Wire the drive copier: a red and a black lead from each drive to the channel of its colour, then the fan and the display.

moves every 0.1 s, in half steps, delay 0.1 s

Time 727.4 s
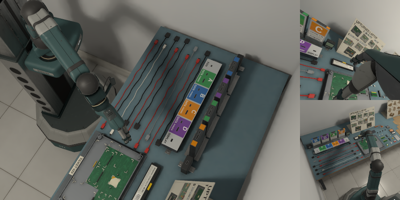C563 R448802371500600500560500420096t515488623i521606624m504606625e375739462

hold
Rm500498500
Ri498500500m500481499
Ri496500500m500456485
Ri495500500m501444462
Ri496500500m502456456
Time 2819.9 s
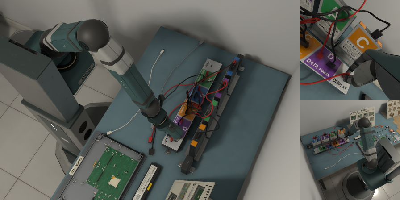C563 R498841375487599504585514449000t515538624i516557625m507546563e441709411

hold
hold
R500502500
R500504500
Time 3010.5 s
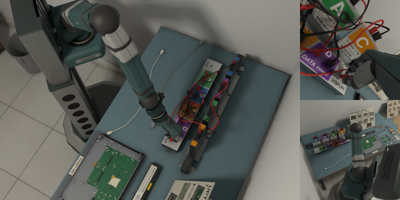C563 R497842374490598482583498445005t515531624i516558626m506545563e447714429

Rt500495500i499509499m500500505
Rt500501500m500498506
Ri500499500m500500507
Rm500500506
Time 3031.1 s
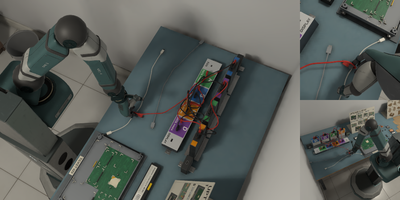C563 R458846416555571544457569442040t515509624i515584625m506544574e423702412

R478458507496476521500
R493460501496468518500
R500470497497464512500i500499500
R504480495498462507500
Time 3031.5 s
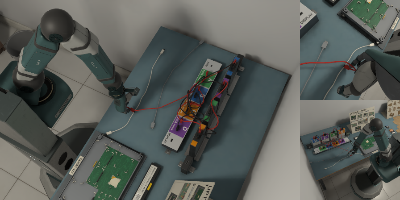C563 R454838417535578552462562432040t515509624i515585625m506544574e415696411

R504486495498462504500
R504492492498462504500
R505494491500462503500
R505494491498462501500
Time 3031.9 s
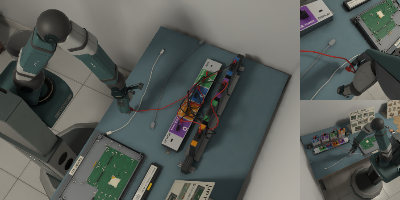C563 R455836416517579558481561423040t515509624i515584625m506544574e414695410

R504494492498462501500
R503496490498462501500
R501496489498462501500
R501494489498462501500
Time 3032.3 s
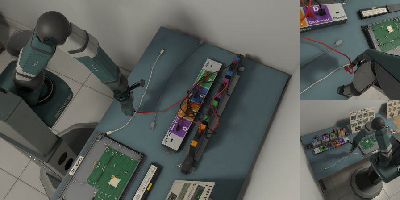C563 R454835414500580560503560420040t515509624i515584625m506544574e414695408

R501494489500464500500t500505500i500494500
R500494487498464501500t500511500i500488500
R502494486500462503500t500511500i500488500
R501494484500462503500t500510500i500493500
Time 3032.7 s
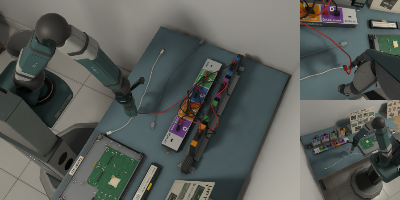C563 R454834411482580557525560424027t515517625i515575626m506544574e414695406

R499494486500462500500t500504500i500495500
R498494484500462500500i500495499
R499494483500462500500t500502500i500497500
R499494483501464502500t500503499i500496499
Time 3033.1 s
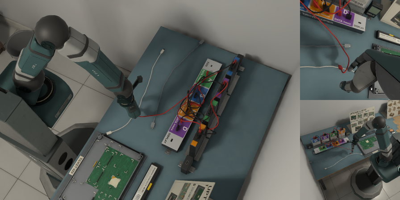C563 R453833407467580550545560434020t515521625i515569625m506544574e414695404

R498494481501464502500t501508499i501493499m500500498
R500492480501462502500t500503500i500498500m500499500
R498492481501464502500t500505499i500495499m500500499
R499496488500478500500t499498501i499504501m500500502
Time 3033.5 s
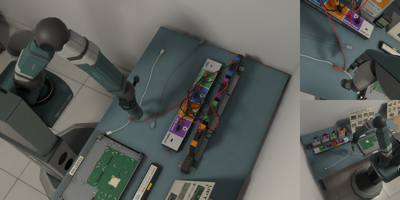C563 R452831403453579539560561448012t516527624i515565625m506543573e413696402

hold
hold
Ri500502500
hold
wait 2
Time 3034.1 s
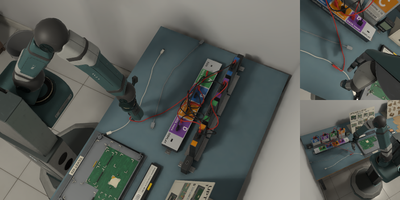C563 R452831402452579538562561450017t515525625i515569625m506544575e413695402

B500500499
B500500489
B500500472
B500500454
R500500497 B500500444
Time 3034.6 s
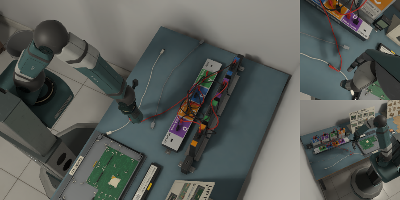C563 R452831396455579541558561446017t515525625i515569625m506544575e414695398

B500500442
B500500447
B500500461
B500500480
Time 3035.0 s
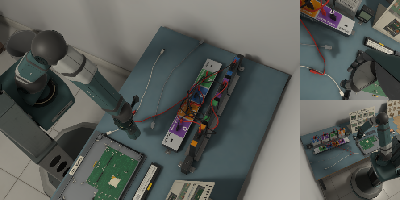C563 R451831381462579547549561438017t515525625i515569625m506544575e413696390

B495500495
R500500503 B484500501
B469500500
B455500499
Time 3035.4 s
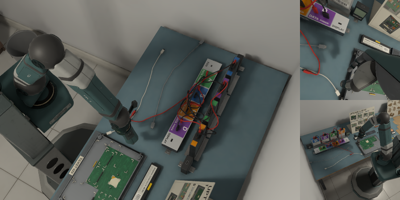C563 R447831376462579548548561437017t515525625i515569625m506544575e409696385

B446500499
B441500499
B441500498
B444500498
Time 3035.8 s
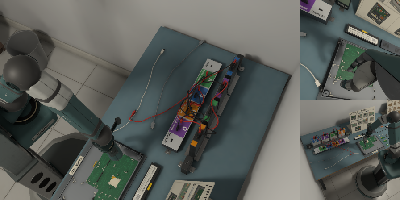C563 R430831357463579548548561437017t515525625i515569625m506544575e392696366

B452500499
B463500499
B478500499
B492500498
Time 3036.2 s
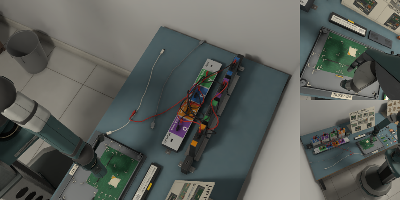C563 R419831345463579548548561437017t515525625i515569625m506544575e381695354

B500500491
B501500477
B500500462
R498500496 B500500449
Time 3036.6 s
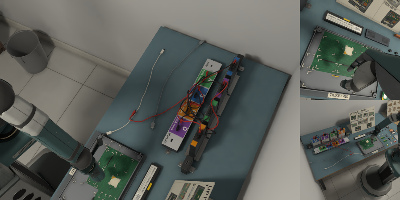C563 R418831339466579550544561434017t515525625i515569625m506544575e381696351

B500500439
B500500431
B500500427
B500500425
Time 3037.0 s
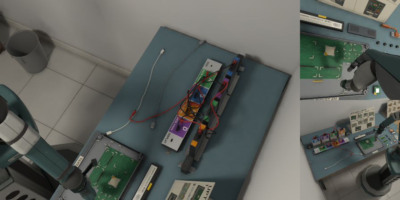C563 R412831322476579556530561427017t515525625i515569625m506544575e378696340

B500500427
B500500432
B500500440
B500500450
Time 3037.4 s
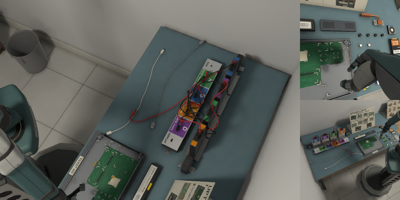C563 R402831306488579560515561422017t515525625i515569625m506544575e372696331

B500500463
B500500477
hold
R502498502
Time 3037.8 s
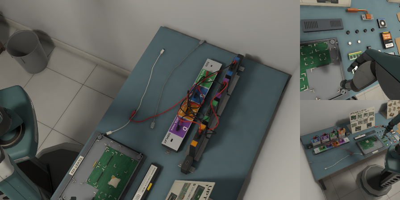C563 R397831300493579560509561421017t515525625i515569625m506544575e369696328

hold
R500500500
hold
hold
R508500503498500498500t500503499i500499500
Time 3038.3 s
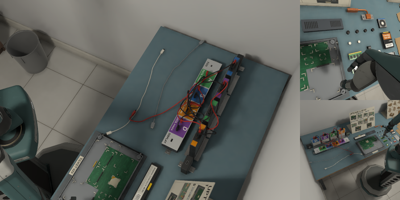C563 R397831301493579560509561421017t515525625i515569625m506544575e370695328

R543496512489496492500t500505499i500498500m500500499
R582492523480490483500t501509498i501494499m500500498
R601494533479488479500t500502500i500498500m499500500
R599500541479490477500t501505499i501495499m500500499
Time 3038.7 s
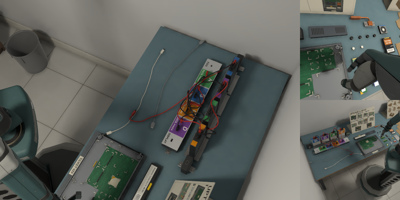C563 R409830303497585552517552416009t515530624i516566625m507544573e374694333

R596508549481490473500t500496501i500501501m500500501
R593514559484490472500
R588518568487490472500
R583520573490490470500
